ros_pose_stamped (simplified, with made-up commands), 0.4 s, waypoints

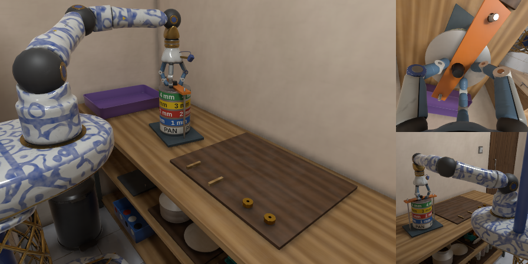R 589 121 232, -1 -2 -100, -95 30 0, 43, tips 0 -36 147, 20 16 145, -21 16 145. Base. Camera -156 -725 553, 66 61 -43, 69 -72 3
pose: {position: {x: 0.5886, y: 0.1209, z: 0.2324}, orientation: {x: 0.592, y: -0.806, z: 0.006, w: 0.009}}
gripper: {position: 0.0427}
thumb: {thumb_x: 0.0000, thumb_y: -0.0356, thumb_z: 0.1471}
index: {index_x: 0.0202, index_y: 0.0163, index_z: 0.1446}
middle: {middle_x: -0.0210, middle_y: 0.0162, middle_z: 0.1446}
base: {forward: 0.0000, left: 0.0000, turn_left: 0.000}

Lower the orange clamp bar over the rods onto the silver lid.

pose: {position: {x: 0.5881, y: 0.1208, z: 0.2476}, orientation: {x: 0.592, y: -0.806, z: 0.006, w: 0.009}}
gripper: {position: 0.0577}
thumb: {thumb_x: 0.0000, thumb_y: -0.0416, thumb_z: 0.1461}
index: {index_x: 0.0312, index_y: 0.0208, index_z: 0.1456}
middle: {middle_x: -0.0322, middle_y: 0.0207, middle_z: 0.1456}
base: {forward: 0.0000, left: -0.0002, turn_left: 0.000}
